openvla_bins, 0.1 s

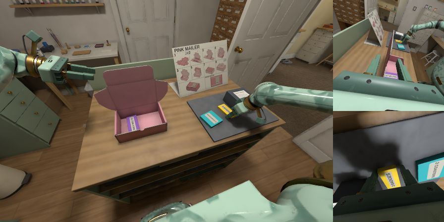R 363 23 608, -10 43 90, -93 28 -24, 61. L -285 -141 419, 89 1 46, 33 67 -67, 44. Base. Head -18 47. Camera 1349, 0 -68 -73

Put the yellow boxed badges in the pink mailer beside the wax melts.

128 128 128 128 128 128 104 128 128 128 128 128 128 102 128 128 128 128 128
